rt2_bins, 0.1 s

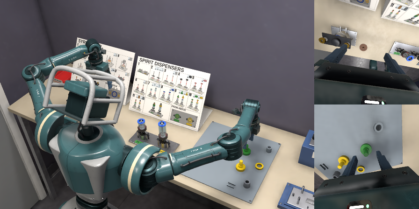R 574 -411 954, 0 -1 -100, 99 -12 0, 56. L 467 333 1121, 0 0 -100, 0 -100 0, 110. Base. Camera -631 -781 2175, 64 45 -62, 53 -85 -7

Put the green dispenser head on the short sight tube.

0 128 128 128 128 128 128 125 128 128 128 128 128 128 0 128 128 128
